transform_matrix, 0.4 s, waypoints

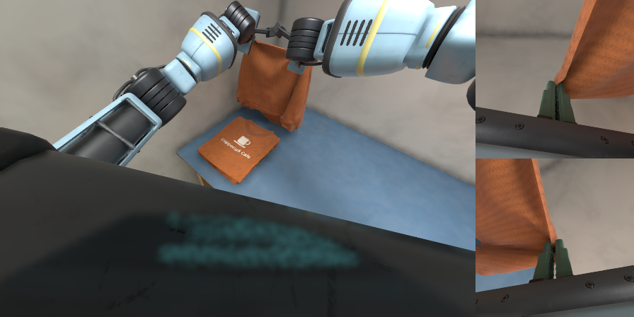R 700 -51 1203, 88 -14 -45, 41 -21 89, 5. L 804 147 1203, 90 -2 -43, -41 21 -89, 2. Base. Head 14 54. Camera 84 18 1431, 56 14 -81, 25 -97 0
right matrix: 0.214 0.414 0.885 0.700 0.968 -0.212 -0.135 -0.051 0.131 0.885 -0.446 1.203; gripper: 0.005
left matrix: -0.111 -0.414 0.903 0.804 -0.978 0.208 -0.025 0.147 -0.177 -0.886 -0.428 1.203; gripper: 0.002
base: 0.000 0.000 0.000
head: 0.250 0.951

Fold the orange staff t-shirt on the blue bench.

right matrix: 0.214 0.412 0.886 0.692 0.968 -0.212 -0.135 -0.048 0.132 0.886 -0.444 1.167; gripper: 0.007
left matrix: -0.112 -0.411 0.905 0.796 -0.978 0.205 -0.028 0.150 -0.174 -0.888 -0.425 1.166; gripper: 0.001
head: 0.249 0.948
